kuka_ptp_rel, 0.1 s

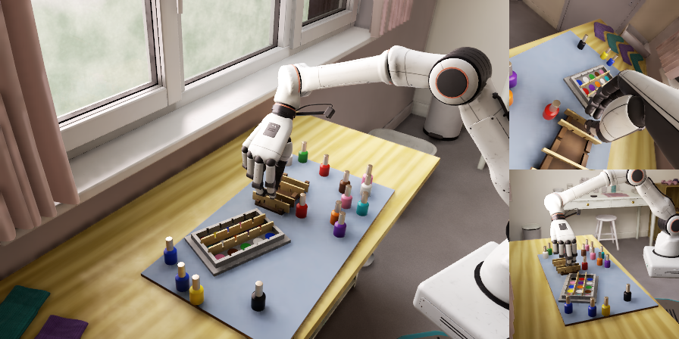R joints -18 37 76 11 91 -136, 591 308 75, 0 0 -100, -42 91 0, 10, tips 21 51 176, 34 82 178, 9 83 178, -14 57 94, -30 56 85. Torso joints 345. Camera -210 923 782, 69 -48 -54, -55 -83 3

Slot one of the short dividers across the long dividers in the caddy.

PTP_REL {A1 0.01, A2 0.15, A3 0.13, A4 0.14, A5 -0.26, A6 -0.07}
